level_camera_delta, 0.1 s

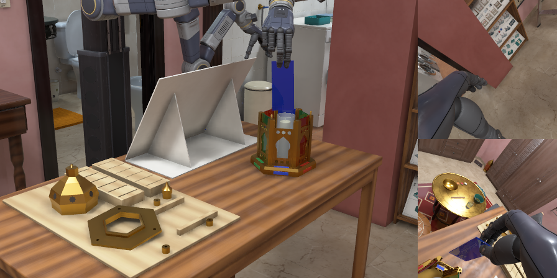R 189 244 1297, -2 99 -11, -17 -11 -98, 0, tips 15 41 124, 24 53 125, 7 54 125, -10 43 56, -22 42 51. L 213 383 2181, 0 100 0, -88 0 -47, 96, tips 15 12 123, 21 -106 124, 4 -106 125, -13 -107 122, -28 -104 102. Base. Camera 553, 0 33 94, 100 -1 0

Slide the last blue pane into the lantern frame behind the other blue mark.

R514510514500502500500t502518493i497492497m499493496r500499500l501499501 L500500501 B500500500
